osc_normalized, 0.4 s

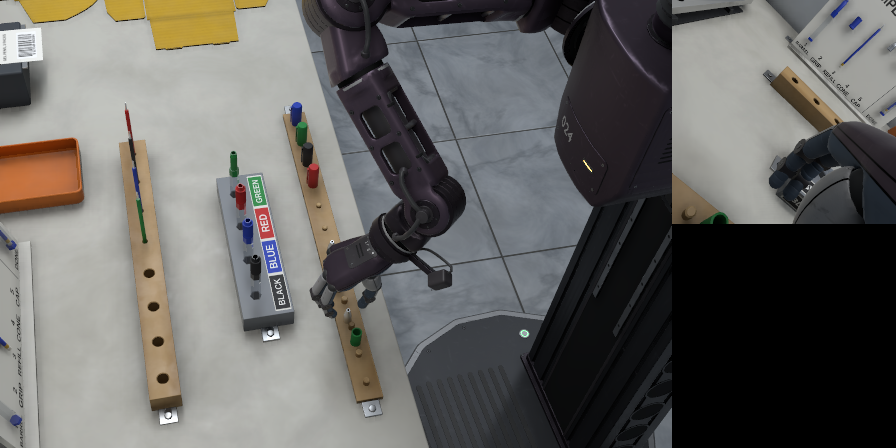R 413 33 79, 0 -1 -100, 100 -5 0, 29, tips 13 19 104, 20 60 105, 5 61 106, -8 33 56, -18 33 50. Base. Camera 670 664 1146, -21 -57 -80, -96 27 6

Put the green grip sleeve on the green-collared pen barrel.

[-0.051, 0.087, -0.125, 0.010, -0.007, -0.002, 0.28, 0.000, 0.000, 0.000, 0.000, 0.000, 0.000, 0.000, 0.000, 0.000, 0.000, 0.000, 0.000, 0.000, 0.000, 0.000, 0.000, 0.000, 0.000]
